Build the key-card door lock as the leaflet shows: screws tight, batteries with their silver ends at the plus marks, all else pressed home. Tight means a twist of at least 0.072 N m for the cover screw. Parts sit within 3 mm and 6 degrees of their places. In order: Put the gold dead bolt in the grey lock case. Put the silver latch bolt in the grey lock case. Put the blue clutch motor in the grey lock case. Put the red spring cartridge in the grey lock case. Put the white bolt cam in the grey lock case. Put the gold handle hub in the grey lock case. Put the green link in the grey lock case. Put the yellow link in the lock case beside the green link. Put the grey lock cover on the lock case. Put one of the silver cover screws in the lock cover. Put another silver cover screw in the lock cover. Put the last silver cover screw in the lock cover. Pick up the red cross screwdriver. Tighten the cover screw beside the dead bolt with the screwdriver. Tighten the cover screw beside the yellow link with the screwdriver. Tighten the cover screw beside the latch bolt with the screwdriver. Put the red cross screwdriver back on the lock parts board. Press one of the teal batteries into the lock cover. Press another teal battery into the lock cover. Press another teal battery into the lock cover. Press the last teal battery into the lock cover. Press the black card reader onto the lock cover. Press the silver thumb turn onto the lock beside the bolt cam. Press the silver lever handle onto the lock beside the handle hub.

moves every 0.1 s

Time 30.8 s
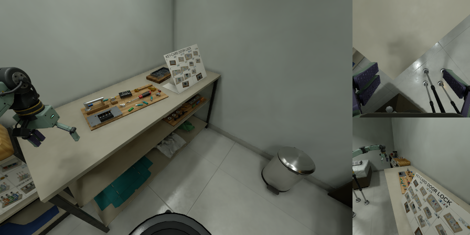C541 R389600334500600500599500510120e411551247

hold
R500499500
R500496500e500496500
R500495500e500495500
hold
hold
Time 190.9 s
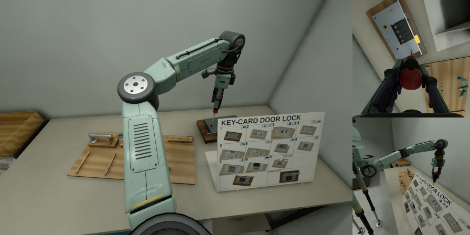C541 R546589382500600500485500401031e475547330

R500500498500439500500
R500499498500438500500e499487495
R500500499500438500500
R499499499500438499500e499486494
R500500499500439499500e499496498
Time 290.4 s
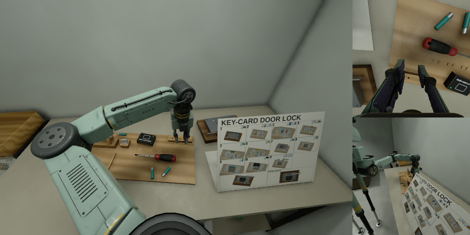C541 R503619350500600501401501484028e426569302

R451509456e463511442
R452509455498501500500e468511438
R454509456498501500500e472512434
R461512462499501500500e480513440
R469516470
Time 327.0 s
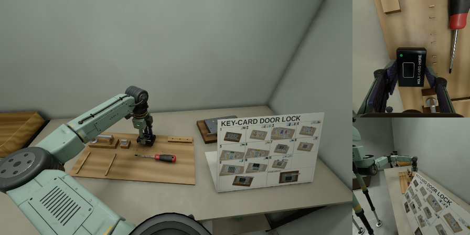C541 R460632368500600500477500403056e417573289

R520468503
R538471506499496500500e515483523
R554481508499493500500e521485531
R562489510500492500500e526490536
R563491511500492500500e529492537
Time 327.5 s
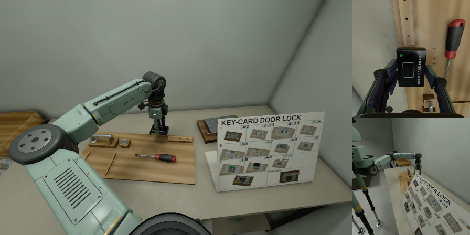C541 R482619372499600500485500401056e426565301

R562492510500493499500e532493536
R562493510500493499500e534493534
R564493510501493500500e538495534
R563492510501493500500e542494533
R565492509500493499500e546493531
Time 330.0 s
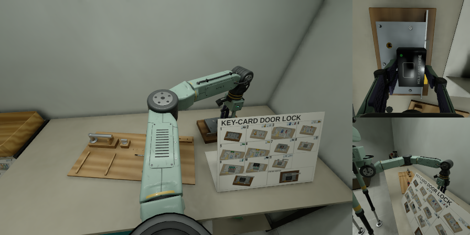C541 R567621385502600501520501402056e489564337

R500506500
hold
hold
R500505501
R500507501
R500509501
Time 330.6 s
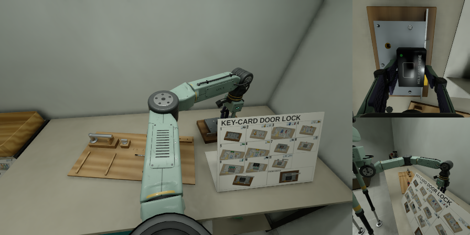C541 R568622385501600501520500402056e490565337

R500510501
R500510501
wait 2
R500507501
R500504501e498498500
R500500501
R499497501
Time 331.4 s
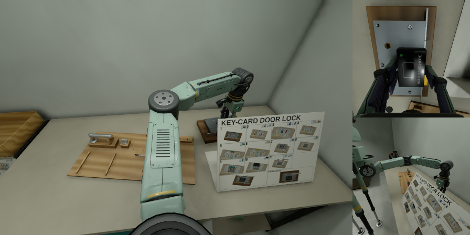C541 R567622385501600501520500402056e490564337

hold
hold
R500498501
R500500501500500499510
R500500501500500499508
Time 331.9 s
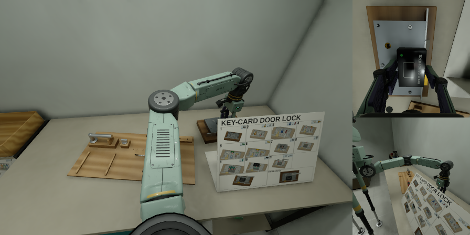C541 R567622385501600501520500402060e490564337

hold
hold
R500499500
R500494500
R498486500
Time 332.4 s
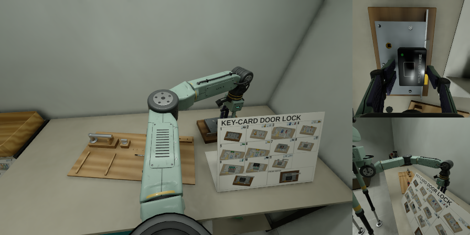C541 R567620385502600501520500402064e490564337

R493474499
R484467497e486482495
R467475494500502500500e469483492
R450489491500504500460
R439500490499504500500
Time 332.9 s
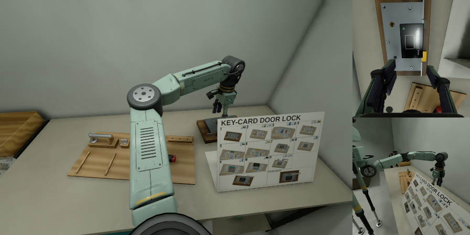C541 R551609382502600501516501401061e477557334

R435504489499504501500e443502482
R436505489499504501500e446501478
R436505488499504501500e447503474
R435506488499503500500e449505471
R436506489499503500500e453505469
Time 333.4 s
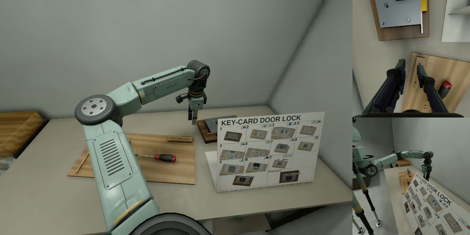C541 R517612376502600501510501401024e448559321

R435506488499504501500e456506467
R435506488499504501500e460505465
R435505489499504501500e463507464
R435505489499504501500e467505463
R437505489500503501500e471504463
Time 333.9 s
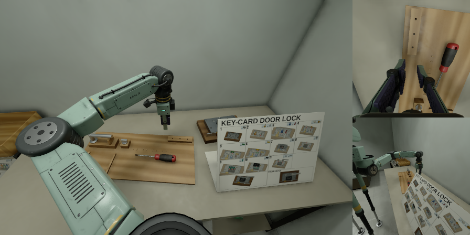C541 R483614370501600500503500400024e427562303

R437506488500503501500e474506463
R435505488500504500500e476507462
R435505489499504500500e480508465
R437505490499503501500e484506468
R438506489500503501500e486505468
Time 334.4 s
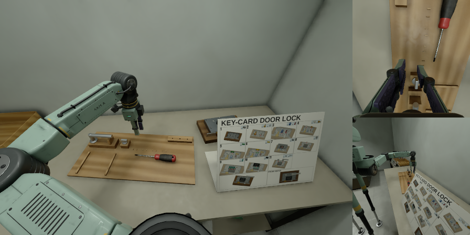C541 R449617364501600500497500400024e415566283

R445509490500503501500e489506473
R457513492500503501500e493507482
R475516496
R489516498
R498509500
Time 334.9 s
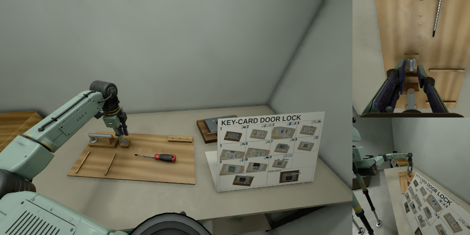C541 R434624361500600500493500400024e411570274

hold
hold
R501503500
R501508501
R500513501
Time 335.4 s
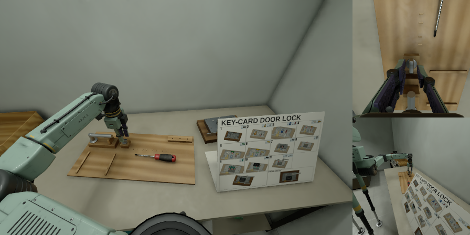C541 R434626362500600500493500400024e411571274

R500515501
R500513500
R500509500
R500505500
R500502500500500500476
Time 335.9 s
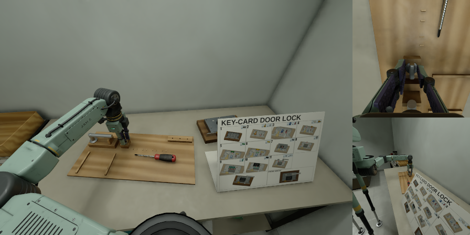C541 R434631362500600500493500400024e411574274

hold
hold
hold
hold
hold
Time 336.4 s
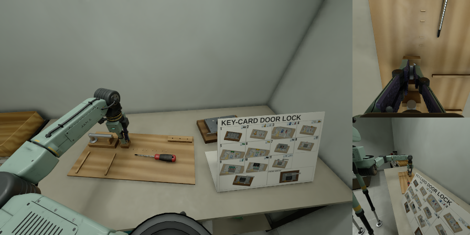C541 R434631362500600500493500400010e411574274

hold
hold
R500498500
R500493500
R500486500
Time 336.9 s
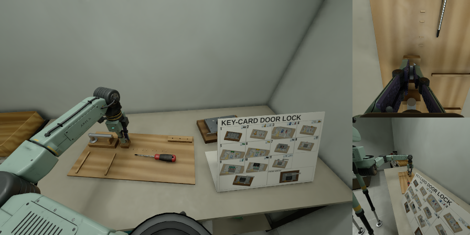C541 R434629362500600500493500400009e411574274

R502475501e501486501
R507466502e503479505
R520467506500499500500e506480513
R534476509500498500500e508485518
R548487514500497500500e512489528
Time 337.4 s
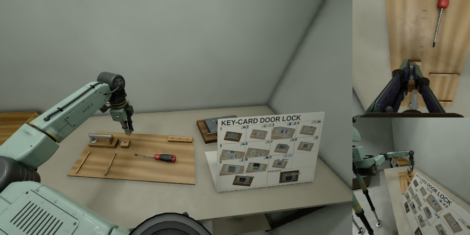C541 R444615365500600500495500400009e413566278

R556495516500496500500e515495534
R560499517500496500500e518497537
R559499517500496500500e520496536
R560498517500497499500e524495538
R559499517500497499500e526497537
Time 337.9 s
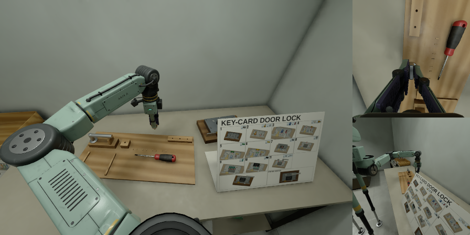C541 R476614374500600500502500400009e423563298

R560499518500496500500e530497538
R559499517500496500500e532497536
R560499517501496499500e536497536
R559499517501496499500e537499533
R560499517501496500500e542498533
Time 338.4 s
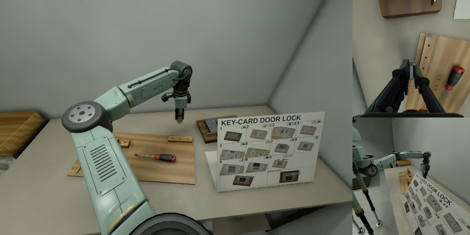C541 R507614383500600499510499400009e442561317

R559499517501497500500e544498530
R559499517501497500500e548498528
R558498517500496500500e551498525
R559498517501496499500e553500523
R557500517501496499500e552502518
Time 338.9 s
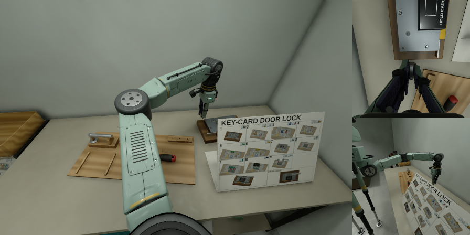C541 R539613392500600499516499401009e469560332

R549505515501497500500e547504513
R540510512501498500500e539506509
R523514507
R508513503
R501508501
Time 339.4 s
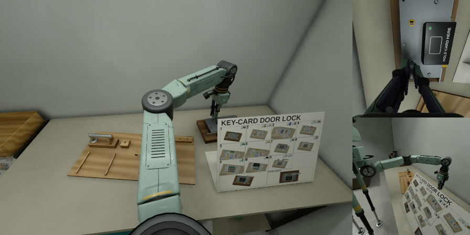C541 R553619396500600500519500402009e486563336

hold
hold
R499500500
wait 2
R500504501
R500508501500499499500
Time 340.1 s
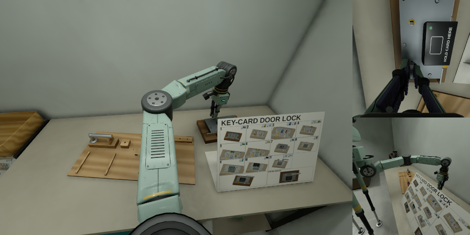C541 R553620396500600500519500402009e485564337

R500511501
R500512500
R501511500
R500510500
hold
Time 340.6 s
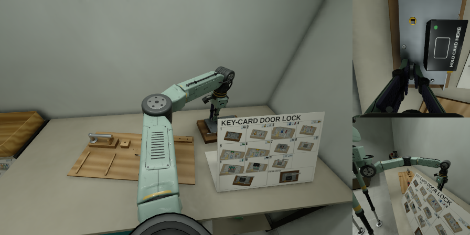C541 R553625396501600500520500402009e485568337

R500502500
hold
hold
R500504500
R500507500
R500510500
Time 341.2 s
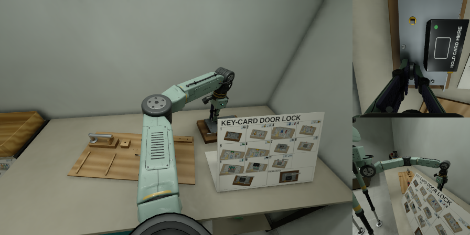C541 R553626396501600500520500402009e485568337

R500512500
R500513501
R500512501
hold
hold
R500508501e498498499
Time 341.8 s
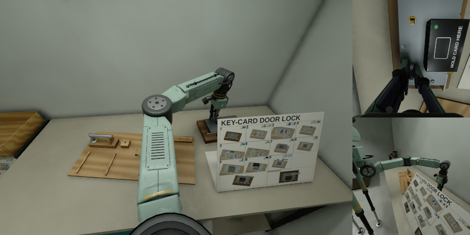C541 R553626397501600500520500402009e485568337

R500505501e498498499
R500501501
R500498501
R500497501
hold
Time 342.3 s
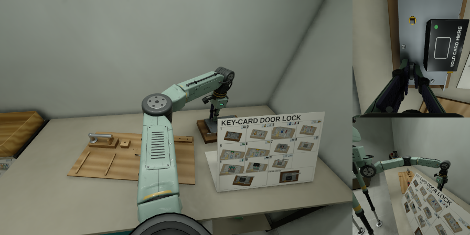C541 R553625396501600499520499402009e485567337

hold
R500499500
R500501500501500500510
R500501501501500500508
hold
hold
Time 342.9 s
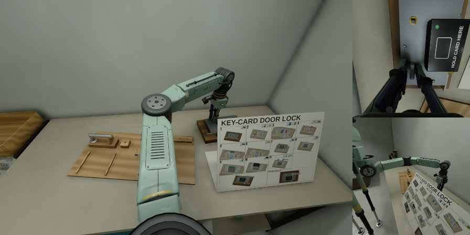C541 R553626396501600500520500402017e484567337

hold
R500494499
R500486499
R499474500
R497466500e502481498
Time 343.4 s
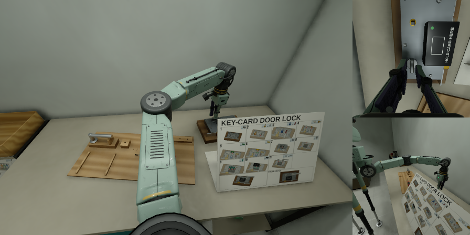C541 R553618396501600501520500402017e484565336

R488466497499501500500
R476471495500501500515
R461484493500502500500
R449494490499503500500e454496487
R442501489499503500500e450497483
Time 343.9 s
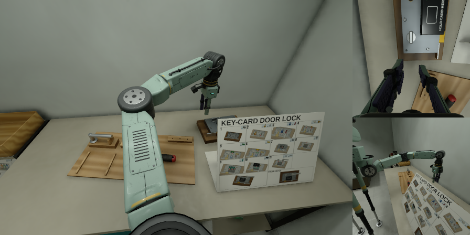C541 R535608392501600500516500401032e471559332

R438501488499503500500e449498479
R438501487499503500500e450503476
R438501487499503500500e453504474
R436502487500503501500e456503472
R438502488500503501500e461501471
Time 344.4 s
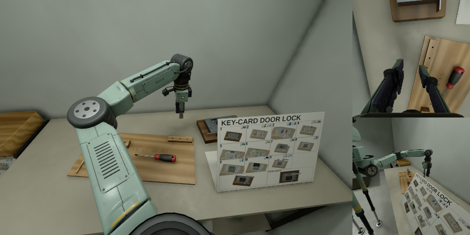C541 R502609386500600501511501401032e445559319

R437502488499503500500e463502469
R437502488499503500500e466504469
R437502487499503501500e469504468
R438501487499503501500e473504469
R439501487500503500500e476504470
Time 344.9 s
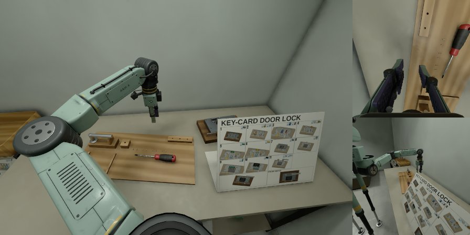C541 R469609379501600500505500400032e427561302

R439501488500503500500e478503469
R437502487e481503471
R439501488500503501500e484504473
R437501488500503501500e486503474
R439501488500503500500e489501478
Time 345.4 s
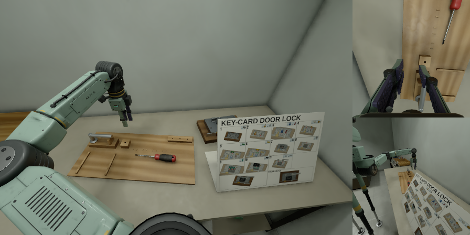C541 R436610373501600500500500400032e417563286

R438502488500503500500e491501480
R438502488500503501500e492503481
R438501487500503501500e494502486
R441502488500503501500e496501490
R448507490500502501500e497505494
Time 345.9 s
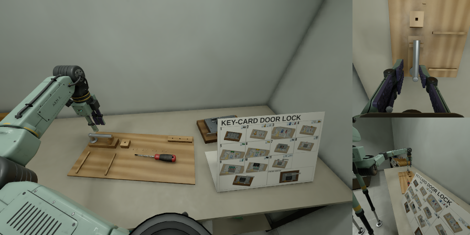C541 R404611366501600500494500400032e413564278

R459511492500502501500e498505495
R474515495
R489514499
R499508501
hold
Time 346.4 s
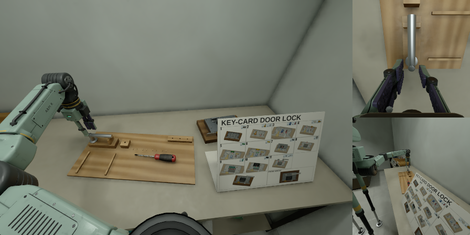C541 R394617364500600500493500400032e412567277

hold
hold
R500505500
R500509500
R500515500
R501517500
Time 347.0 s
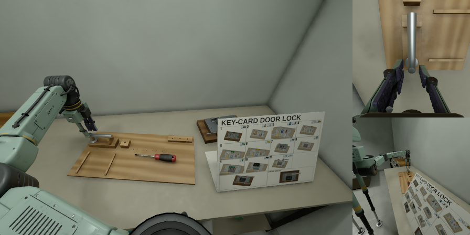C541 R394620364500600500493500400032e412569276

R500516499
R500512500
R500507500
R500502500500500500476
hold
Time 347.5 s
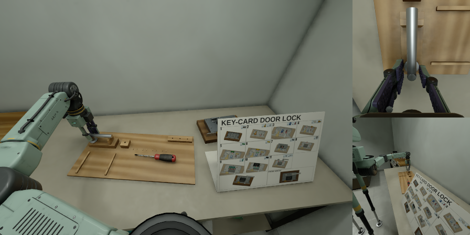C541 R394625364500600500493500400031e412572276

hold
hold
hold
hold
hold
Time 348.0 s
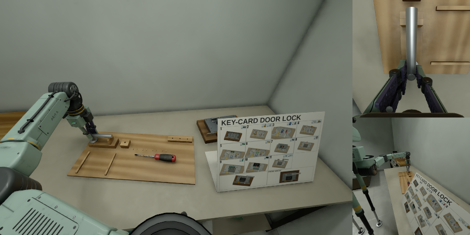C541 R394625364500600500493500400017e412572276

hold
R500499500
R500493500
R500484500
R502471501e502484502
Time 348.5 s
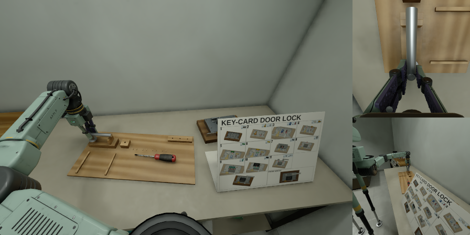C541 R394623364500600500493500400017e412571276

R507463501e503478502
R519465504500499500500e504479503
R534475507500498500500
R548487510499498500500
R558495512500498500500e504496511
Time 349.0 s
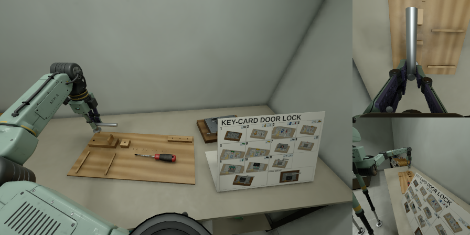C541 R408608367499600500495500400017e414563278

R563499512500497499500e505497513
R565499512500497499500e507497517
R566499513500497499500e510498523
R566499514500498499500e512498525
R565499513500498499500e514497526
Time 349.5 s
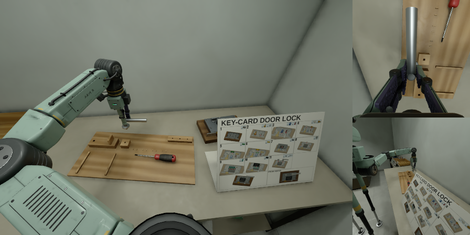C541 R441608374499600500500500400017e418561287

R566499513500497499500e517497529
R565499513e520498532
R563499513500498499500e523496533
R563499512500497499500e526494533
R565498513500497500500e530495534
